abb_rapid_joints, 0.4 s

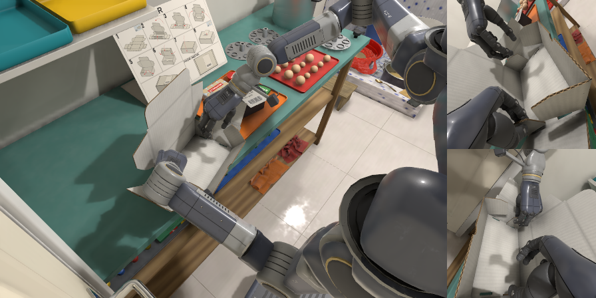R joints 40 91 -113 92 102 -26 -32, 519 -79 921, 20 0 -98, 31 95 6, 43, tips 15 18 125, 24 76 125, 6 77 125, -10 40 65, -22 39 59. L joints -17 20 22 91 28 -78 -80, 542 110 869, 39 5 -92, -35 93 -10, 0, tips 12 -40 123, 21 -51 124, 5 -53 123, -10 -43 56, -22 -42 51. Torso joints 605. Base. Camera 162 411 1544, 36 -54 -76, -82 -58 2
T_ROB_R: MoveAbsJ [40.3,90.7,-112.8,91.6,101.5,-26.0,-32.3], vmax, fine, tool0;
T_ROB_R: g_MoveTo 43.1;
T_ROB_R: Set_thumb [15.0,18.5,124.6];
T_ROB_R: Set_index [23.8,76.4,125.4];
T_ROB_R: Set_middle [6.2,76.7,124.9];
T_ROB_R: Set_ring [-9.8,40.2,65.2];
T_ROB_R: Set_little [-21.7,38.9,59.0];
T_ROB_L: MoveAbsJ [-17.1,20.1,22.2,90.9,28.4,-78.3,-80.2], vmax, fine, tool0;
T_ROB_L: g_MoveTo 0.0;
T_ROB_L: Set_thumb [11.8,-39.7,122.6];
T_ROB_L: Set_index [21.1,-50.6,123.6];
T_ROB_L: Set_middle [5.1,-53.2,123.3];
T_ROB_L: Set_ring [-10.3,-42.8,56.0];
T_ROB_L: Set_little [-21.8,-41.8,50.7];
Set_torso [604.8];
Set_base [0.0,0.0,0.0];

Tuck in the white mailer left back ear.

T_ROB_R: MoveAbsJ [50.0,85.2,-107.4,92.7,108.9,-34.8,-56.0], vmax, fine, tool0;
T_ROB_R: g_MoveTo 28.9;
T_ROB_R: Set_thumb [15.2,24.2,124.1];
T_ROB_R: Set_index [23.8,69.2,125.4];
T_ROB_R: Set_middle [6.1,70.9,124.9];
T_ROB_R: Set_ring [-9.7,40.4,66.5];
T_ROB_R: Set_little [-20.5,38.9,59.4];
T_ROB_L: MoveAbsJ [-17.0,20.0,22.3,90.3,28.3,-78.3,-80.2], vmax, fine, tool0;
T_ROB_L: Set_thumb [19.2,-61.5,112.7];
T_ROB_L: Set_index [20.1,-39.6,118.6];
T_ROB_L: Set_middle [5.9,-47.6,121.3];
T_ROB_L: Set_ring [-10.5,-42.7,55.8];
T_ROB_L: Set_little [-21.1,-41.0,51.4];
